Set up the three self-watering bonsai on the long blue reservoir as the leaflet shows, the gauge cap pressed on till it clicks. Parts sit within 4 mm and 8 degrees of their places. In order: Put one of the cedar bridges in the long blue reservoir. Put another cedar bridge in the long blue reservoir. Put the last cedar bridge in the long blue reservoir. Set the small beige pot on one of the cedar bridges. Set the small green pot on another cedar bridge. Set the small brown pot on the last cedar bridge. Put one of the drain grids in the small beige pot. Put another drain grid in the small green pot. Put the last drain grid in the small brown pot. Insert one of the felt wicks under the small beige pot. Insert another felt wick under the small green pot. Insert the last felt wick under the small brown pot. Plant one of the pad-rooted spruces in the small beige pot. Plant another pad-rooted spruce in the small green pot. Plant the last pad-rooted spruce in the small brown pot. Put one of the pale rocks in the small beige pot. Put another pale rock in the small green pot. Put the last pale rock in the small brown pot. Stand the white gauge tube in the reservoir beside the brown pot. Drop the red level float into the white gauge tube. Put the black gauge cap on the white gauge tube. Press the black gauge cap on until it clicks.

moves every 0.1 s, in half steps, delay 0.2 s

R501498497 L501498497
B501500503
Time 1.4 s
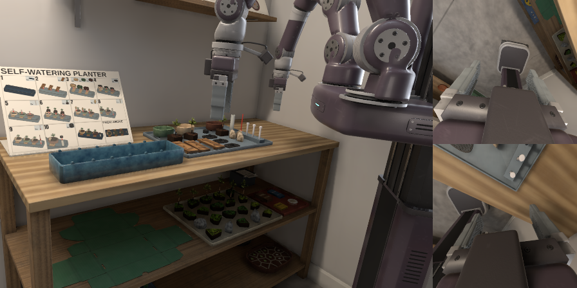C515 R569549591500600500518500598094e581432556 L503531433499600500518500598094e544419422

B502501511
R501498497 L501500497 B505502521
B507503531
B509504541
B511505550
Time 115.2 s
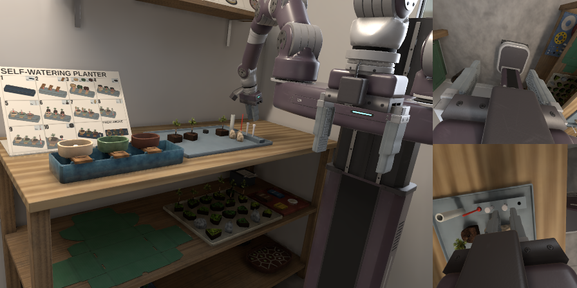C515 R550566609528593524565500424022e542459551 L552531363499600500435500576094e586419388

hold
hold
hold
R500498497
R497498497
hold
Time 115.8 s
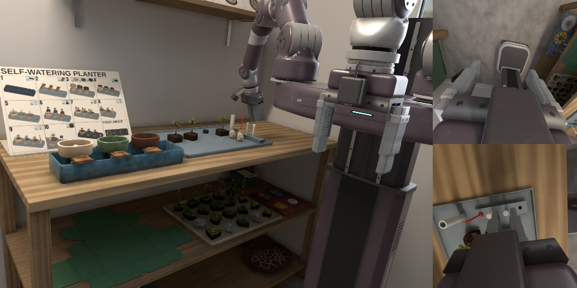C515 R551566609529593524565500424022e542459551 L552531363499600500435500576094e586419388

hold
hold
R503510497
R503522497500500503500
R501526499
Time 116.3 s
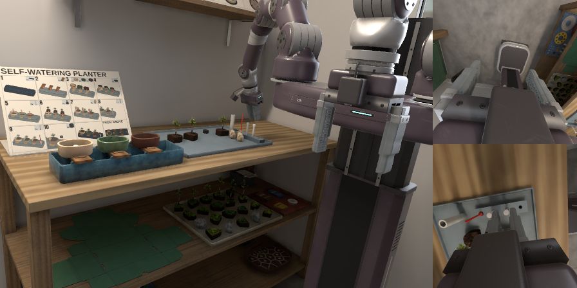C515 R550566609529593525565500424022e542459551 L551531363499600500435500576094e586419388

R501526499
R501520499
R501512499
R501504499
hold
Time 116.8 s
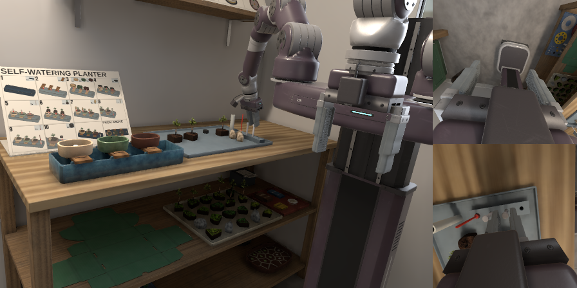C515 R551573609528593524565500424022e542465553 L551531363499600500435500576094e586419388

R500498497
R500498497500500500497
hold
R501498499500500500497
hold
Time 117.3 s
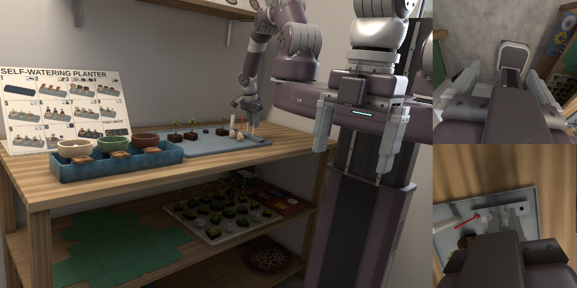C515 R551574609528593524565500424019e542465553 L552531363499600500435500576094e586419388

R500498497500500500497
hold
R499498499500500500497
hold
R501498499
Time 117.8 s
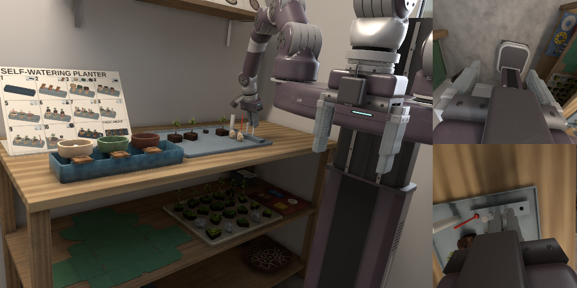C515 R551574609528593524565500424012e542465553 L552531363499600500435500576094e586419388

hold
hold
R500472497
R500446497
R497428494500498500500
R489424486500496500500
